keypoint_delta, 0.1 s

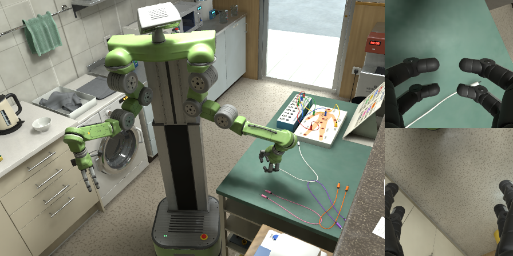R -586 1096 1207, 3 100 2, 39 0 -92, 126, tips 18 -74 147, 18 74 147, -18 74 147, -18 -74 147. L 272 1224 1357, -30 89 33, -22 -41 89, 22, tips 19 19 130, 18 -19 130, -18 -19 130, -18 18 130. Base. Camera 2111, -5 57 82, 100 9 0

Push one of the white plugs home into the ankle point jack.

R500500500500501500500500500t500500500i500500500m500500500r500500500 L509503518497500495506499508t500500500i500500500m500500500r500499500 B500500500
